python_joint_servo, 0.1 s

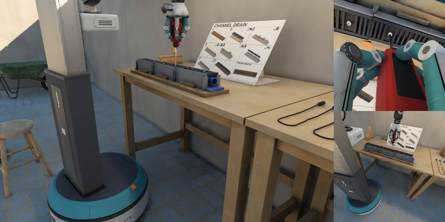R joints 56 21 118 4 43 -102, 318 -374 1078, 3 6 -100, 74 67 6, 40, tips 0 -21 144, 27 -9 145, 23 25 148, -12 26 145, -14 -13 141. Torso joints 823. Base. Camera -493 -1157 1100, 65 68 -34, 72 -69 -1
arm.servo_j([0.986, 0.362, 2.055, 0.073, 0.755, -1.773])
arm.gripper.move(0.040)
arm.move_thumb(0.000, -0.021, 0.144)
arm.move_index(0.027, -0.009, 0.145)
arm.move_middle(0.023, 0.025, 0.148)
arm.move_ring(-0.012, 0.026, 0.145)
arm.move_little(-0.014, -0.013, 0.141)
torso.move(0.823)
base.move(0.000, 0.000, 0.000)

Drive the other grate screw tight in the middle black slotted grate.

arm.servo_j([0.986, 0.360, 2.055, 0.073, 0.757, -1.773])
arm.gripper.move(0.025)
arm.move_thumb(0.000, -0.008, 0.136)
arm.move_index(-0.003, 0.002, 0.126)
arm.move_middle(-0.002, -0.007, 0.124)
arm.move_ring(0.008, 0.006, 0.129)
arm.move_little(-0.010, 0.003, 0.137)
